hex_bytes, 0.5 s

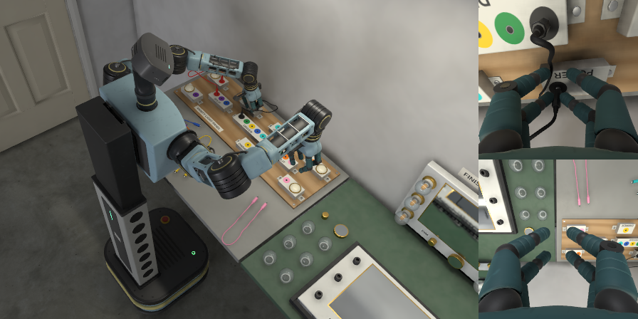R 279 1111 865, 0 100 0, -65 0 76, 20, tips 19 -18 131, 19 18 131, -19 18 131, -19 -18 131. L 165 1442 1435, 16 98 10, -55 0 84, 19, tips 19 18 131, 19 -18 131, -19 -13 130, -19 9 129. Base. Camera 1500, 6 79 61, 100 -7 0

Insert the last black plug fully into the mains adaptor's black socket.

7FD802800800800800D1F8008008008008008008008008008008008007D37EC7718037EA7FDC5880081E7FD8007E68018006C087680095B882800800800
